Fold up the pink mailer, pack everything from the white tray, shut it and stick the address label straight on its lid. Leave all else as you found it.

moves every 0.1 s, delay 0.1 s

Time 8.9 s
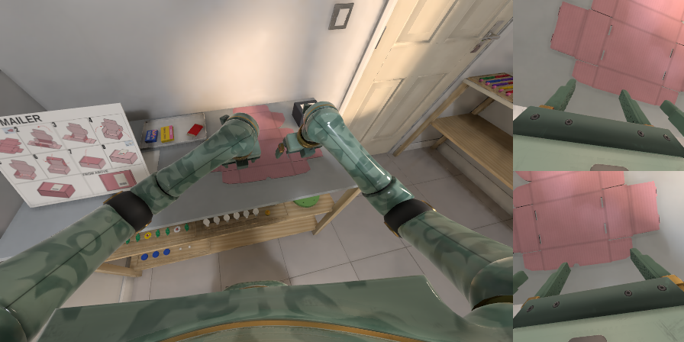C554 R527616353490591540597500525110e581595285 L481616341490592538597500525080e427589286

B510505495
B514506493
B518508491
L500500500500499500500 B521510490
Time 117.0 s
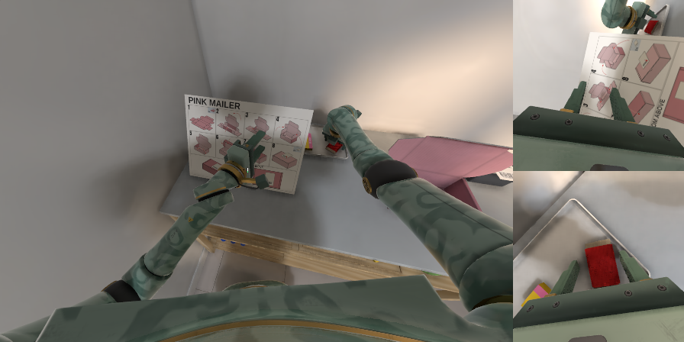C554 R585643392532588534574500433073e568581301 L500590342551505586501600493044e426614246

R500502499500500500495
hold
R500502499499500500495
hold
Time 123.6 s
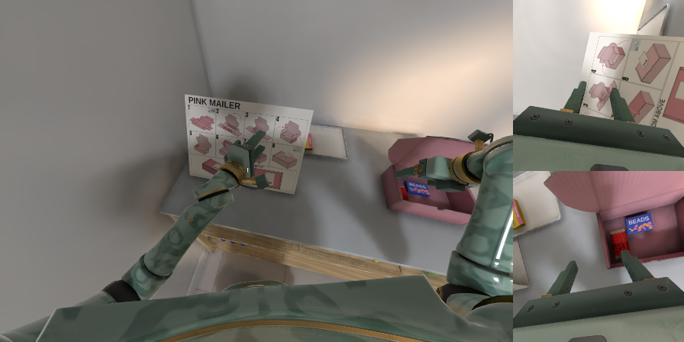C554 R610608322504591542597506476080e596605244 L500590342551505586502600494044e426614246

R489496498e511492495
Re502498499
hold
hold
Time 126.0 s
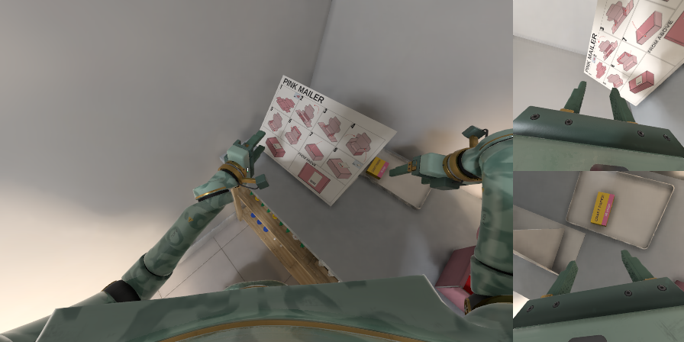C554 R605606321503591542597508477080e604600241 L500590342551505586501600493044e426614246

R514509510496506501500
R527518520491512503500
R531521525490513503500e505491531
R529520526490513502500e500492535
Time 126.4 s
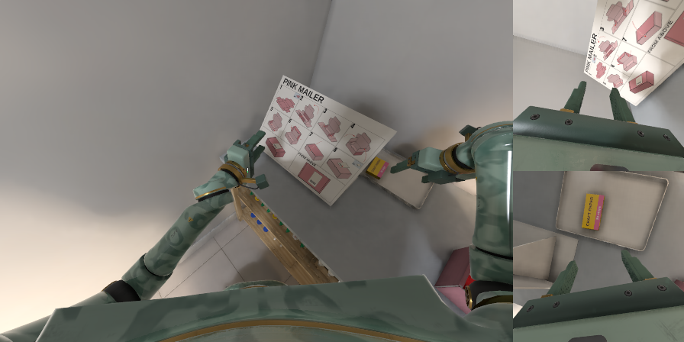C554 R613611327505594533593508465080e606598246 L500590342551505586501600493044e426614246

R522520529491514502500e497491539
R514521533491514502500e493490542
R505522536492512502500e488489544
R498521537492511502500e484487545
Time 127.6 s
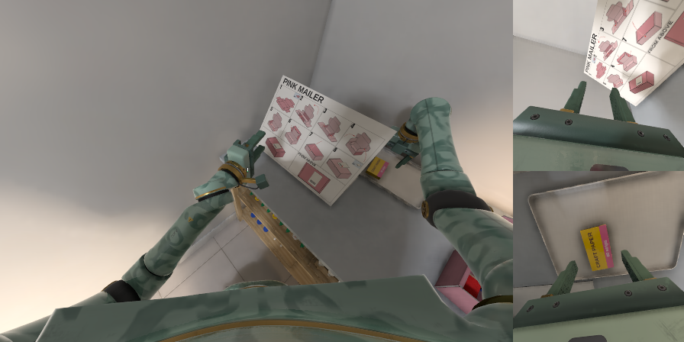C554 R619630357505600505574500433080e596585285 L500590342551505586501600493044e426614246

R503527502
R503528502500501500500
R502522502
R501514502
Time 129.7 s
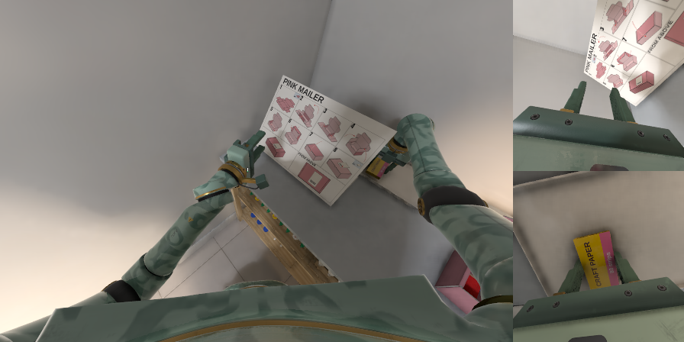C554 R620644358505600505574500433054e595584287 L500590342551505586501600493044e426614246

hold
R501485499
R503470496
R508466486
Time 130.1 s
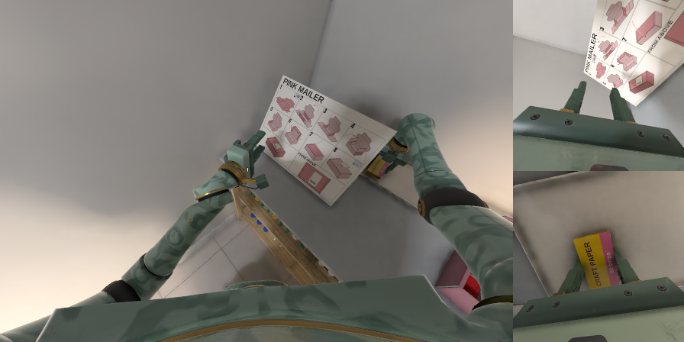C554 R620642358505600505574500433054e595585286 L500590342551505586501600493044e426614246

R512469474501499500500
R508473465502497497500
R499476460502496494500
R491479458503495492500
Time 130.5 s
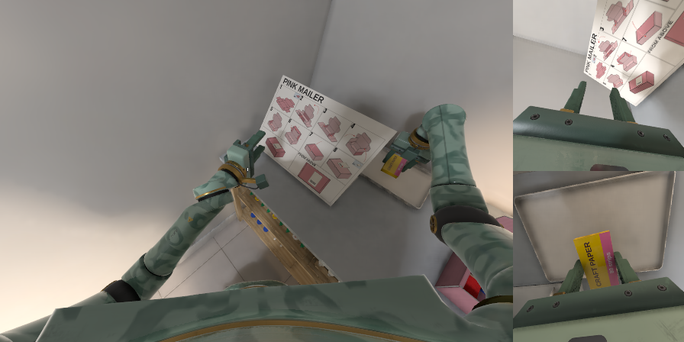C554 R624628348507599508575500434054e600590276 L500590342551505586501600493044e425614246

R487481459503494491500
R483482461504493491500e516505455
R479482464504493490500e528490454
R473482467504492489500e527484460
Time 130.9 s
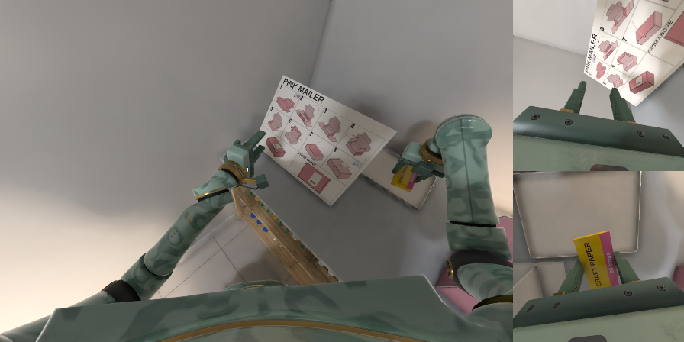C554 R618620330520597516580493441054e605597256 L500590342551505586501600493044e425614246

R468483471505491489500e519487470
R465483473505491489500e520482478
R468484476505492490500e522475486
R480490485e515481494
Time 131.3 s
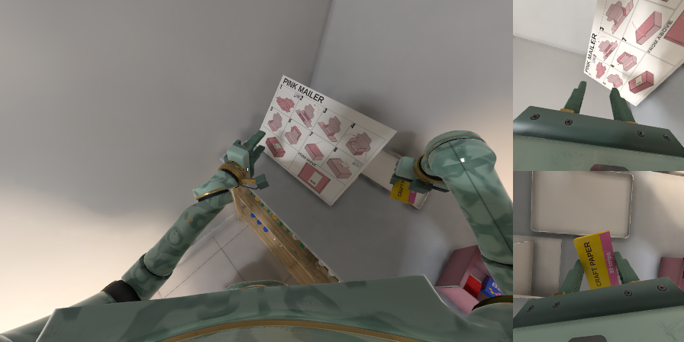C554 R605612317534590527585483450054e615590241 L500590342551505586501600493044e426614246

R493497494500498499500e505493499
Re501499500
hold
hold
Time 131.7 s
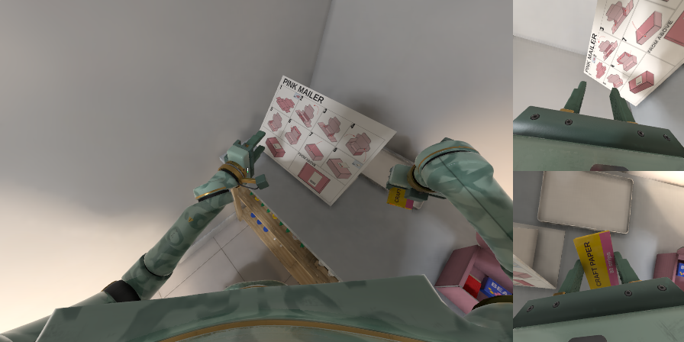C554 R600610313537588531586480454054e619586240 L500591342551505586501600493044e425614246

hold
R499499500
R499499501
hold
hold
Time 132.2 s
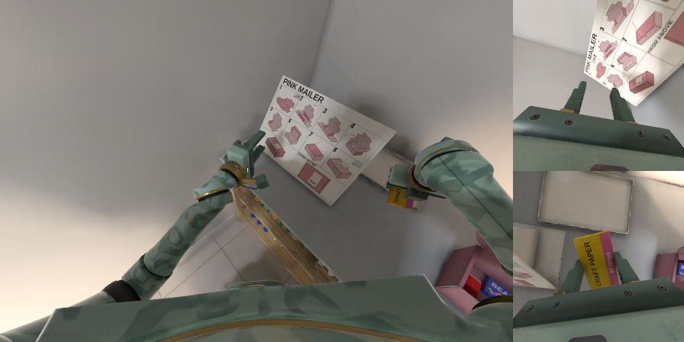C554 R600610313537588531586480454054e619585240 L500590342551505586501600493044e426614246

hold
B498499497
B491495485
B481491469
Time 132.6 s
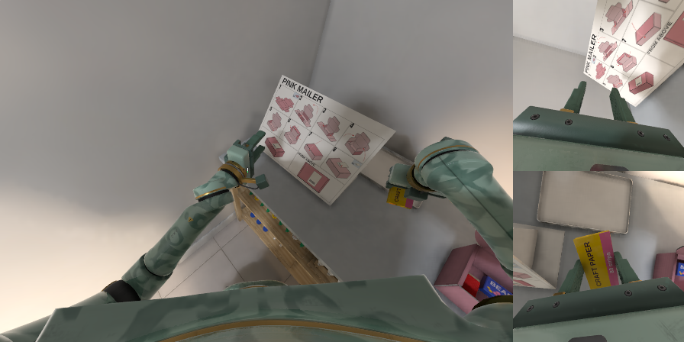C554 R600610313537588530586479454054e619585241 L500591342551505586502600493044e426614245

B472487455
R501499497501500500500 B465484445
B461483438
B460482435
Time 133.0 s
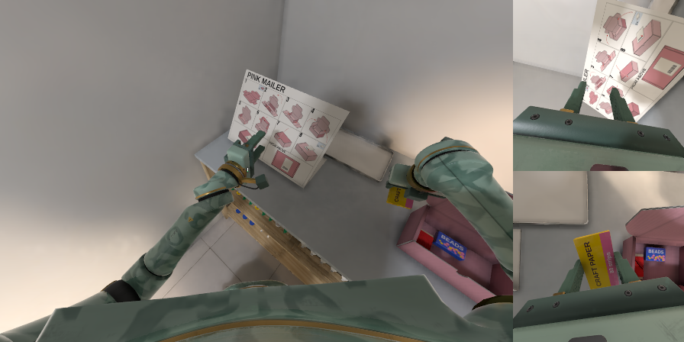C554 R600610313537588531586480454054e617585245 L500590342551505586501600493044e423614246

B461482436
B465484443
B471487454
B480491468
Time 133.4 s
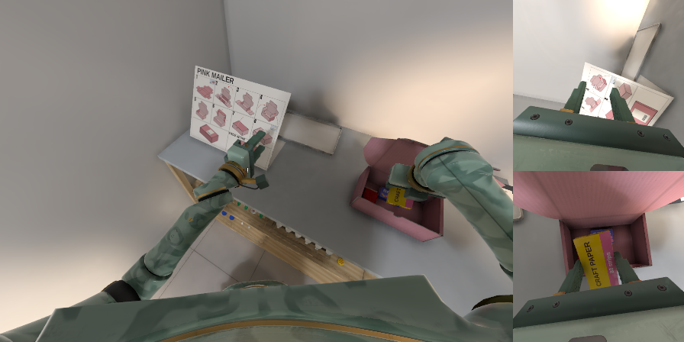C554 R600610314537587531586480454054e617586244 L500590343551505586501600494044e424614246

B490495484
hold
hold
hold
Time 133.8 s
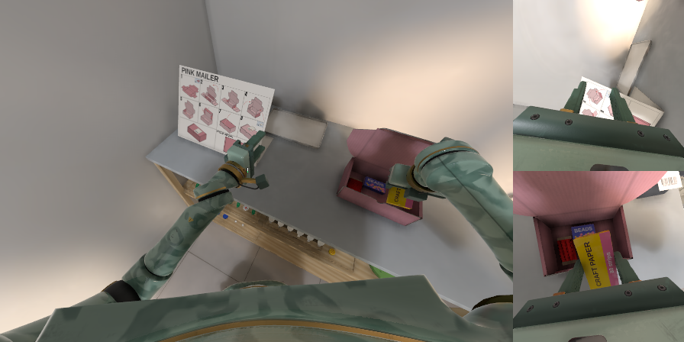C554 R600610313537587531586480454054e619585240 L500591342551505586501600493044e426614246

hold
hold
hold
R520508501500504505500
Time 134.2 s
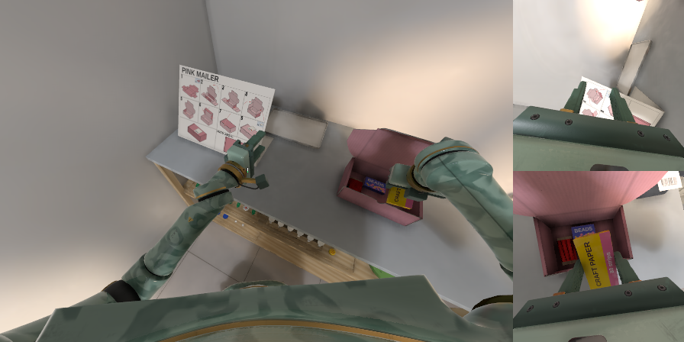C554 R600610313537587531586480454054e619585240 L500590342551505586501600493044e426614246

R540517502500508511500
R541525505499508511500e487516485
R531530509496506509500e488514500
R519535511494503506500
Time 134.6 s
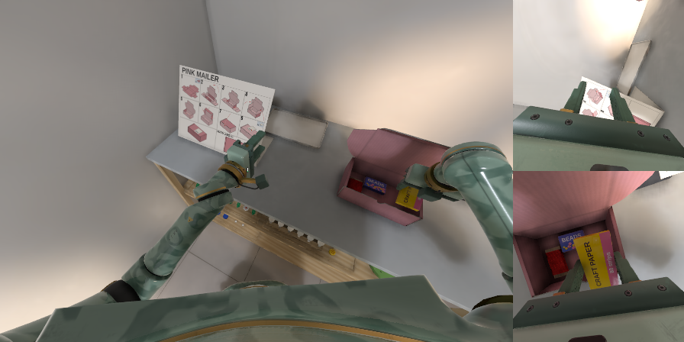C554 R614619316527593526583490446054e615590234 L500590342551505586501600493044e425614246

R511537511494501504500
R505537507495500504500
R502534503497500503500
R500526501498500502500
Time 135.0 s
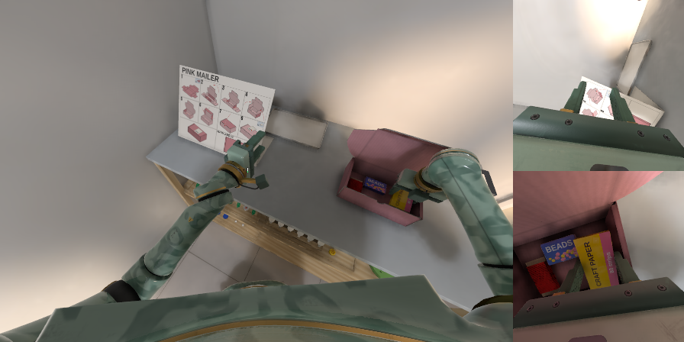C554 R619635319521596516583491445054e612594239 L500591342551505586501600493044e425614246

R500518501
R500512500
R500508500
R499508499
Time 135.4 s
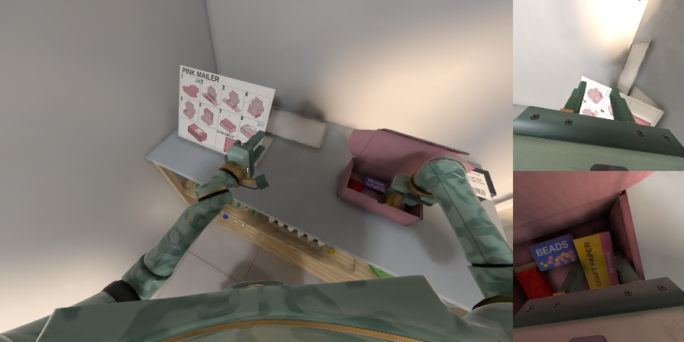C554 R619641321520597517583493445054e610596239 L500590343551505586502600494044e426614246

R498508499497500500510
R498508499497500500508
hold
R500508498
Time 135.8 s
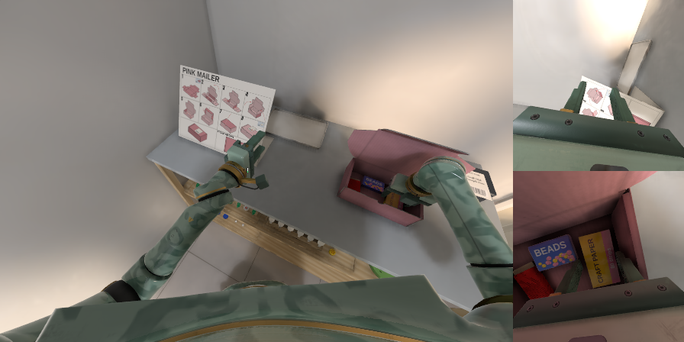C554 R619641321519597517583493445062e610596239 L500591343551505586502600493044e426614246

hold
hold
hold
hold
R499493498 L479500499
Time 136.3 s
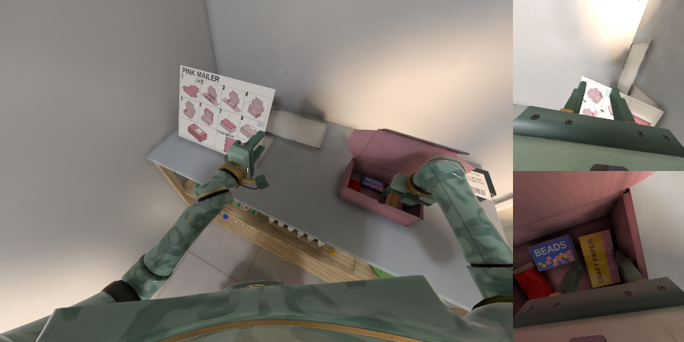C554 R619641321519597517583494445062e609596239 L500590343551505586502600494044e426614246

R498477497 L457499497
R496462495501500497500e508492499 L449498496
R492458492505499496496e507493492 L452498496
R483461493508495495500 L471499497
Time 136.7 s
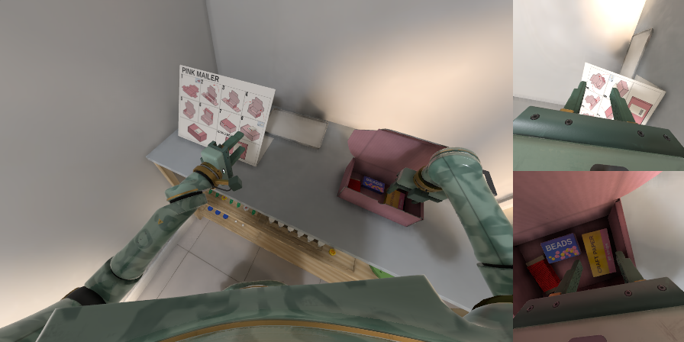C554 R617630319521596518583492445059e612594239 L483590341551505586501600493044e411611243

R470467498509490496491
R457480507508483499500
R447492514507477501497e491510506 L500500500
R442497518507474502500e487513510
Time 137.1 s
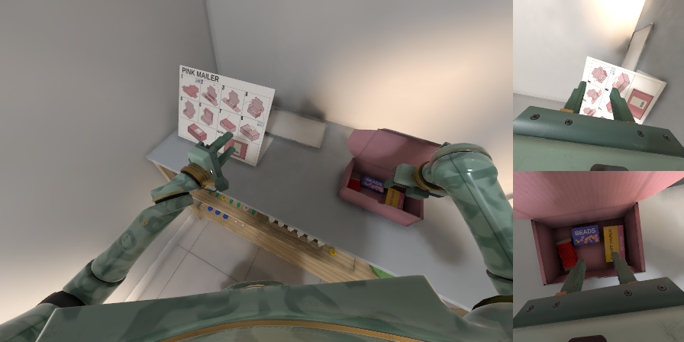C554 R602618320519592535592495461046e613593236 L478590341551505586501600493044e403609242

R441498518507474502500e486512513
R441497517507474502500e486511515
R444497515506476502500e486511515
R465498509504485501500
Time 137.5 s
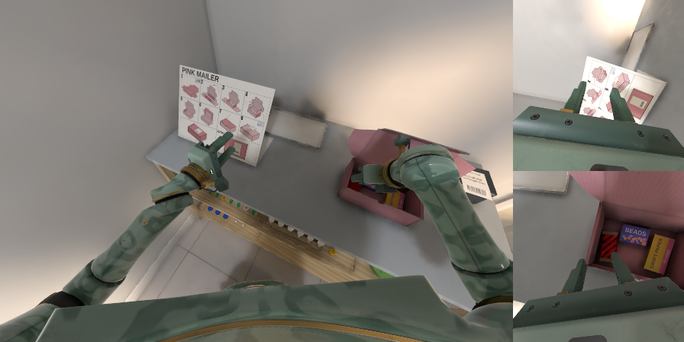C554 R576617327501588548600499499046e607598241 L478590340551505586501600493044e403609241

R488499503
R498499500
hold
hold
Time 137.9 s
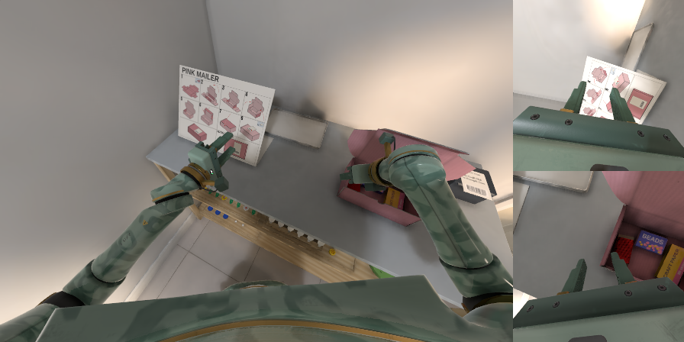C554 R570617329497587550600499508046e604600244 L478590341551505586501600493044e403609241

hold
L500500500
R501501499
L501500500
hold
L500500500
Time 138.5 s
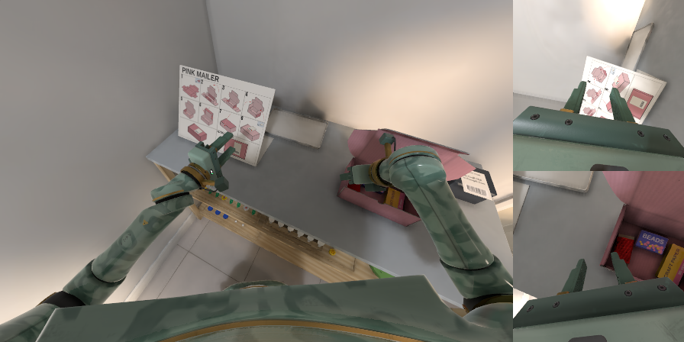C554 R571617329497587550600500508046e604600243 L478590341551505586502600493044e404609241

hold
B499497496
B498490486
B498481472
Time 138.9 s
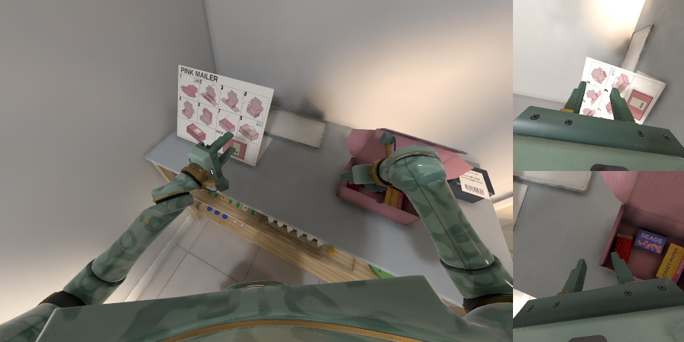C554 R571617328497587550600499507046e604600244 L478591341551505586502600493044e404609241

B496472459
B494464448
B493459440
B493456436
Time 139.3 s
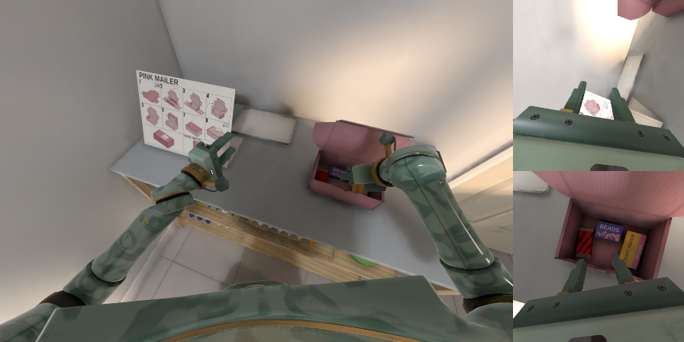C554 R571617328497587550600499507046e602600246 L478591341551505586502600493044e401609239

B493456436
B493458440
B494463447
B496471457
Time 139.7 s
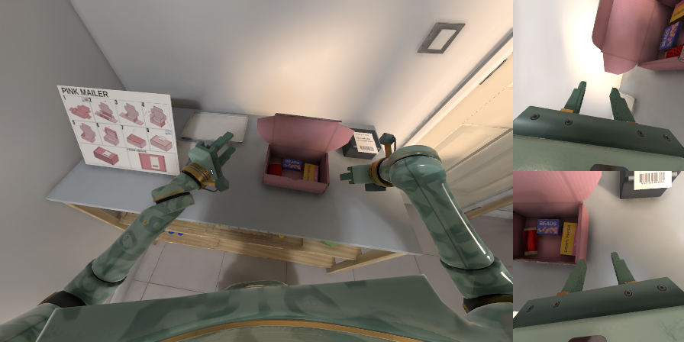C554 R571617328496587550600500508046e601600245 L478591341551505586501600493044e401609239

B497480471
R497499500500500500500 B499490486
hold
R498499500
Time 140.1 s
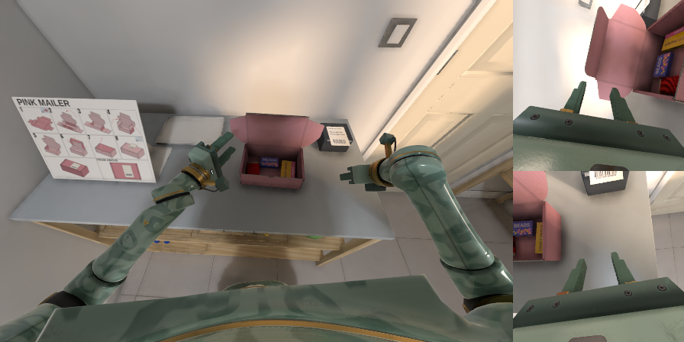C554 R570617329496587550600500508046e604600244 L478590341551505586501600493044e403609241

hold
hold
hold
hold
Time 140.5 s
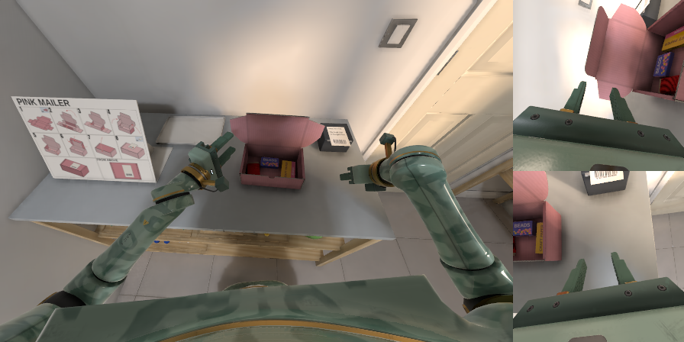C554 R571617329496587550600500508046e604600243 L478591341551505586501600493044e403609241

R495490509501489498500 L495499509488499500500
R491480518503477497500 L492498517476499500500
R490477521503473497500 L491499520472499500500
R489476520503473496500e507488525 L490499519472499500500
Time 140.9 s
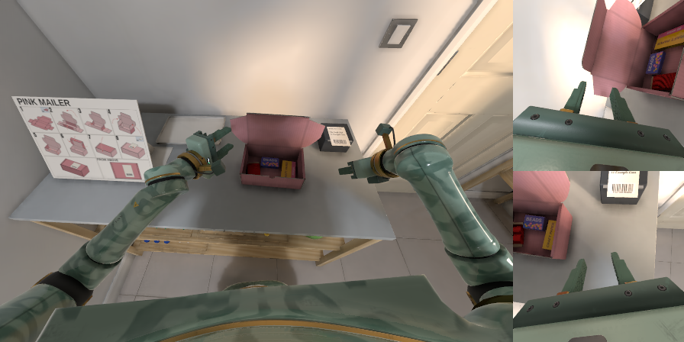C554 R568612334488586550595496529046e607597248 L476590346550524583502596471044e401605250

R489476519504473496500e503489526 L490498517472500500500
R489476519504473497500e502488527 L491497516472500500500
R490477519503473497500e500487528 L491497516472499500500
R490477519503473496500e497487529 L491496515472499500500
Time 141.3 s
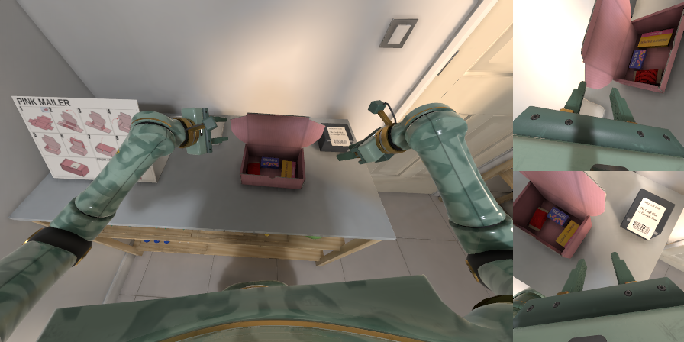C554 R563601342473584546575488565046e609591260 L471590353549556566503575434044e398593269

R490476518504473496500e495486530 L491496514472500500500
R489476518504473497500e494486530 L491496514472499500500
R490477518503474497500e492485531 L491495514472499500500
R491479517503476497500e490485529 L492494512474500499500
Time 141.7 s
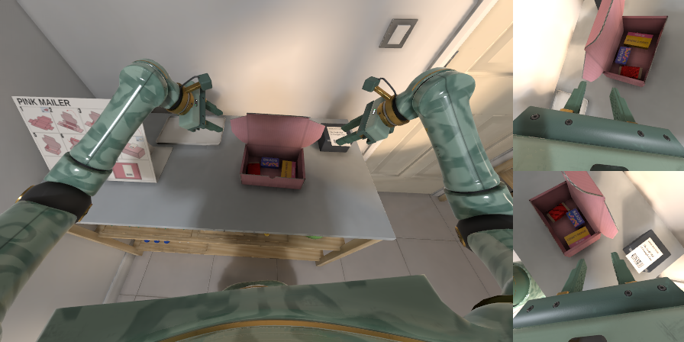C554 R559591351460584536541481589046e607585273 L467588360548579538504541409044e401577285

R495486510503485498500 L495495507484500499500
hold
hold
R500499499500500500500
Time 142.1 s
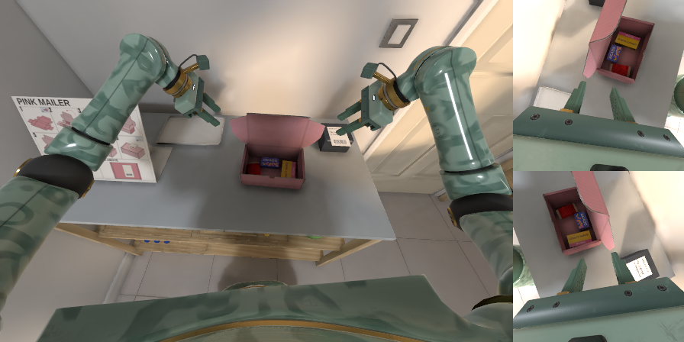C554 R557587354456585531523477595046e604580282 L465587363549584521504522403044e405568293

hold
R500500500
hold
hold
hold
